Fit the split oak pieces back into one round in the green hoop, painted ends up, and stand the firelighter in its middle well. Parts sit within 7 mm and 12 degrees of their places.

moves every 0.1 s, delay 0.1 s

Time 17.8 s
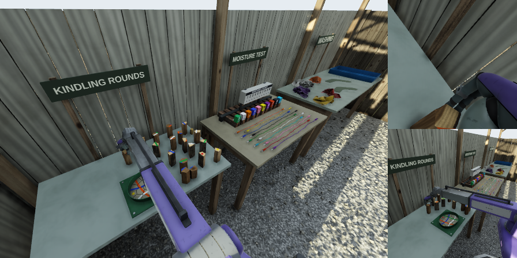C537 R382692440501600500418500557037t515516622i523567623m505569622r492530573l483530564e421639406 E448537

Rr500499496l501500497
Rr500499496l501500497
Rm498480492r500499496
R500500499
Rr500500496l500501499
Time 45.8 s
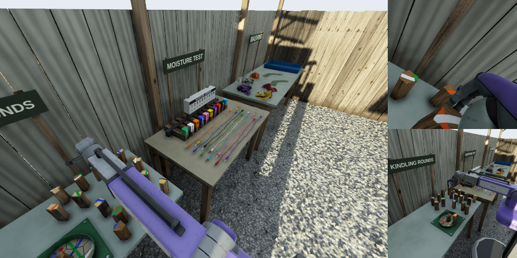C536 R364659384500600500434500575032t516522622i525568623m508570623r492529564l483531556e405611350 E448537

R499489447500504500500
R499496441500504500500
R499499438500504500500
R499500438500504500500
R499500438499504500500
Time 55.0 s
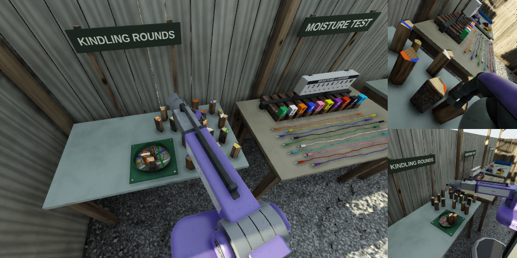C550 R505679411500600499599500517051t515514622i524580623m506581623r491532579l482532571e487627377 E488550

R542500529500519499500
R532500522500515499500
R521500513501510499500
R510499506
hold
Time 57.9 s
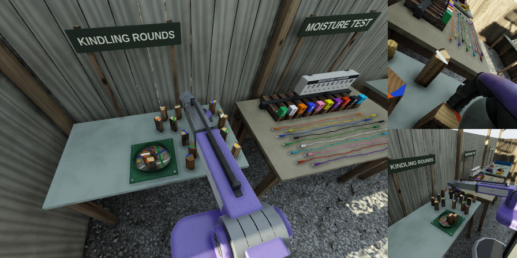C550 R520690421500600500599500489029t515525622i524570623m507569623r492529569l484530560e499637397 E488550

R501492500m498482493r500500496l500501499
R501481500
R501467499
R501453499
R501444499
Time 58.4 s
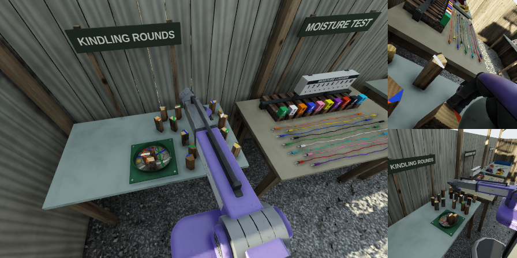C550 R520684422500600500599500489029t515525622i524570623m506569623r492528565l483531557e499632397 E488550

R500440499
R499441497500499500500
R492450491500496500500
R480463482500490500500
R468478473500485500500
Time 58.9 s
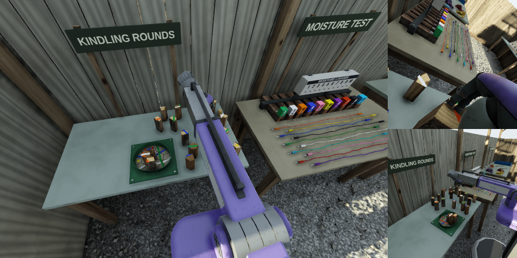C550 R519658421500600500600500491029t515525622i523570623m506569623r492528565l483531557e498610395 E488550

R459490466500481500500
R454497462500479500500
R452500461500478501500
R453500461500478501500
R453500461500478501500
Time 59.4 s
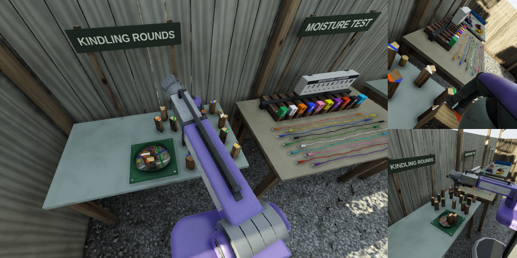C550 R500653406501600500598499520029t515525622i523570623m506569623r492528565l483531557e485606374 E488550

R453499461500478500500
R453499461499478500500
R453499461499478501500
R453500461499478501500
R453500461500478501500
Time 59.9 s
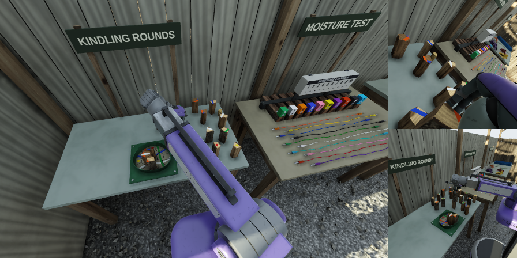C550 R478653387501600500585499553029t515525622i523570623m506569623r492528565l483531557e472606350 E488550

R453500461500478501500
R453499461500478501500
R453499461499478501500
R453499461499478501500
R453500461499478501500
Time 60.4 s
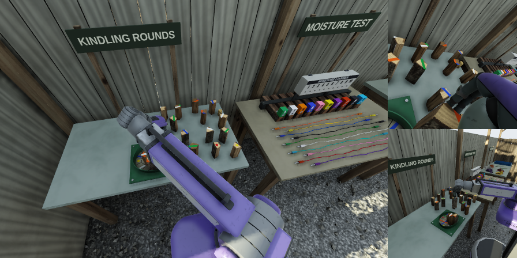C550 R456653369501600501561499580029t515525622i523570623m506569623r492528565l483531557e461606328 E488550

R453500462500478501500
R455500464500479500500
R463499470500482500500
R474499479499487501500
R486499488499493501500
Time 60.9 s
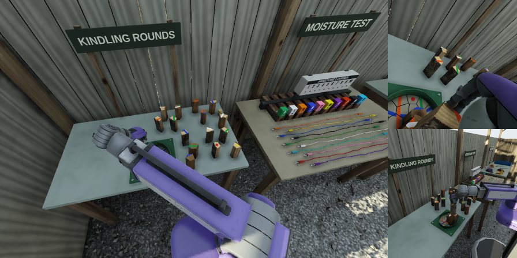C550 R435653352501600501530499595029t515525622i523570623m506569623r492528565l483531557e452607311 E488550

R494499495
hold
hold
hold
hold
hold
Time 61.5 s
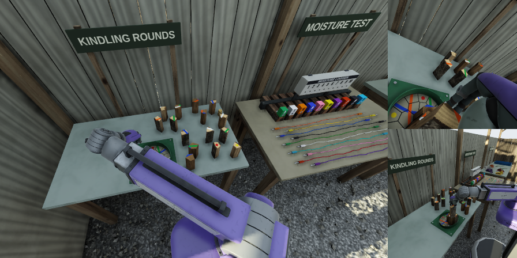C550 R431653348500600500524500597029t515525622i523570623m506569623r492528565l483531557e450607309 E488550

R502502500501499501500
R502505500501499502500
R502512500501499502500
R501518500
R500524500501500499500
R499526500502500497500
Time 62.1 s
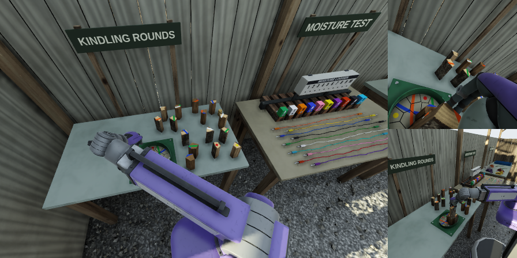C550 R431658349498600501523499597029t515525622i523570623m506569623r492528565l483531557e451610308 E488550

R497526501503500494500
R496526501504499493500
R496526501504499493500
R497527500503500494500
R499526500
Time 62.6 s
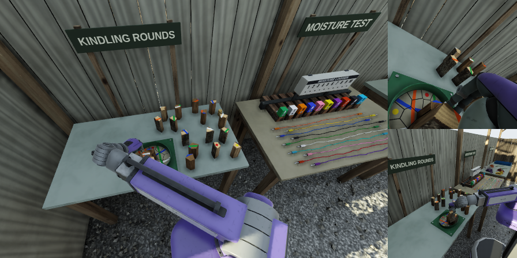C550 R430671349507600506522492597029t515525622i523570623m506569623r492528565l483531557e447622307 E488550

R500526500501500498500
R501524500501500500500
R501523500501500500500
R501518499
R501514499
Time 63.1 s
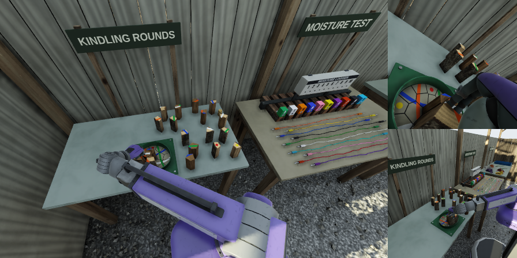C550 R429683349510599508522489597029t515525622i523570623m506569623r492528565l483531557e444633307 E488550

R501508500t503535484i498478494r500500498
R501504500
R501501500
hold
hold
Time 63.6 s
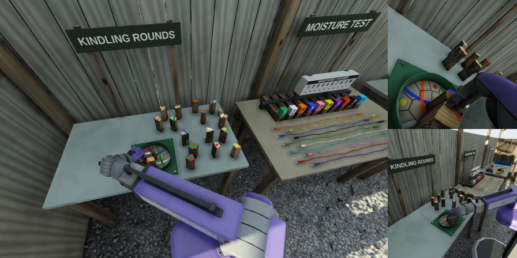C550 R429687349511599509523489597029t514525622i524570623m506569623r492528565l483531557e444636306 E488550

Rt502519494i499489498m500491497r500500499l501500500
Rt501500500i500501500m500499500r500500501l500500501
Rt500499500m500501500r499500500l500500501
Rr500500499l500500501
Rt500500499i500501500m500501500r500500499l500500499
Ri500501500m500501500
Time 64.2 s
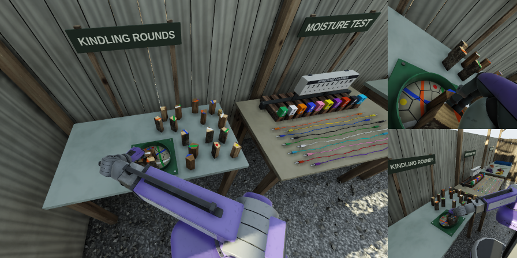C550 R429687349511599509522489597034t514522622i524572623m507570623r492528565l483531557e444636306 E488550

Rt500496500i500505500m500505500r500500501l500500501
Rt500495500m500507499r499501505l500500502
Rt501497501r499501506l500501508
Rt501500501i499500500l501500508
Ri499498500m500501501r500501504l500501506
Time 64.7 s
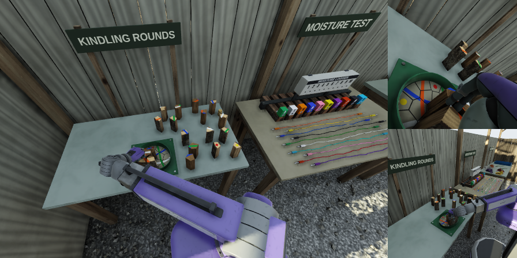C550 R429687349511599509522489597043t514518622i524577623m507576622r492529569l482531560e444637307 E488550

Rm500500501r500501503
R500498499t500501500r500501503l500501502
R500497498m499499500r500501503l500501502
R501495498r500501503l500501502
R503492499r500501503l500501505
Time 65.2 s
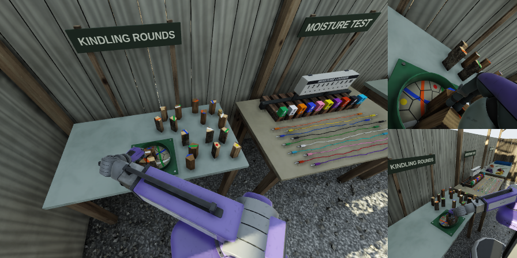C550 R429687349511599509522489597041t515520622i523575623m506576623r492531575l482532566e444636306 E488550

R506492502
R510494505m501500500
R512498507m501499500
R511499506
R508500505
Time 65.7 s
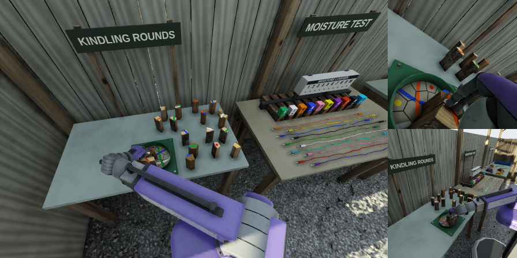C550 R432685350510599508522489597040t515520622i523575623m506576623r492532579l482532570e447634307 E488550

hold
hold
hold
R501492500
R502484500m500501500
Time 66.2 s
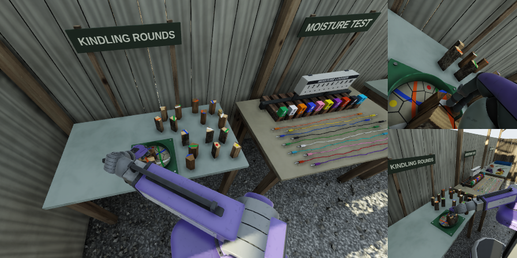C550 R434685351510599508522489597040t515520622i523575623m507575623r492532579l482532570e448634308 E488550

R504479503t500496499i500504499m500504500
R508481509t500493499i500508499m500508500
R518487522500499501500t500493500i500507500
R529495534
R538499543499498501500
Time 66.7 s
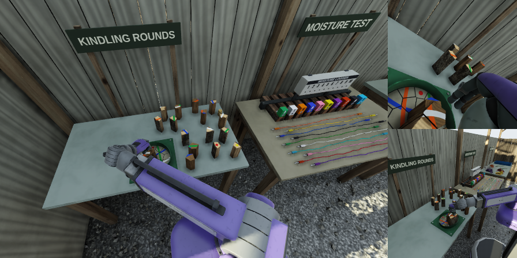C550 R438678356510599508522490597054t515513622i523582623m507582623r492532579l482532570e451628311 E488550

R542500545499498501500
R545500545499498501500
R547500544500498501500
R548500543500498501500
R549500542500498502500
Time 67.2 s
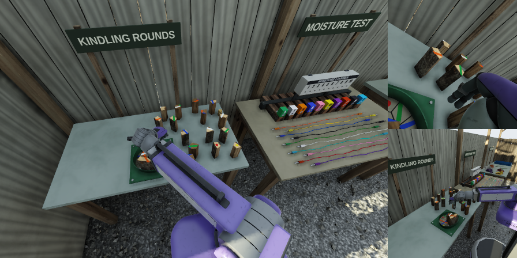C550 R457678377508599506519492598055t515512622i523583623m507583623r492532579l482532570e468628327 E488550

R549500540500498502500
R550500539500498501500
R551500538500498501500
R553500537499498501500
R553499535499498501500
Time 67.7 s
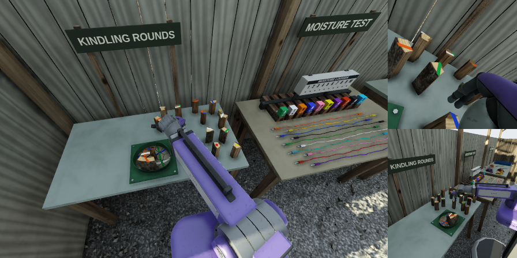C550 R479678396505600505516494599055t515512622i523583623m507583623r492532579l482532570e487628343 E488550

R554499534500498501500
R554500533500498501500
R555500532
R555500532499499501500
R555500531499498501500
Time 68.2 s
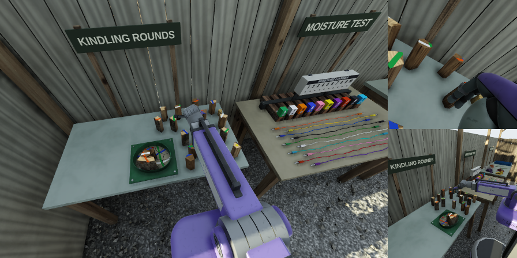C550 R504679412503600503513496599055t515512622i523583623m507583623r492532579l482532570e508628357 E488550

R556500530499498501500
R557500529500498501500
R557500529499498501500
R557500528
R557500528499499500500
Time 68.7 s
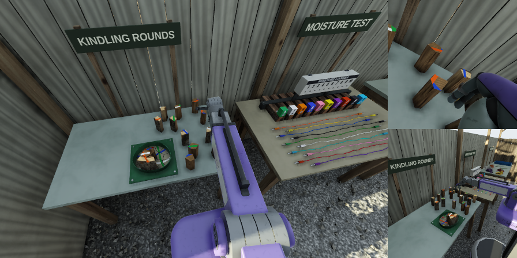C550 R529679426501600501509499600055t515512622i523583623m507583623r492532579l482532570e530628371 E488550

R555500526500499501500
R545500521500498501500
R534500515
R519499508
hold
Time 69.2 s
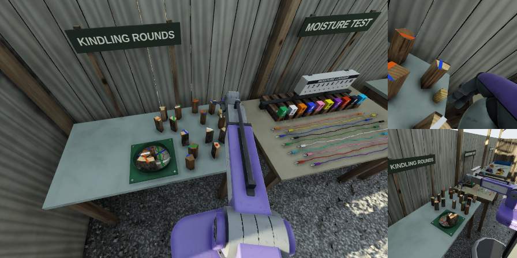C550 R550679437499600500507500600055t515512622i523583623m507583623r492532579l482532570e549628383 E488550

hold
hold
hold
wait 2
R499499499
hold
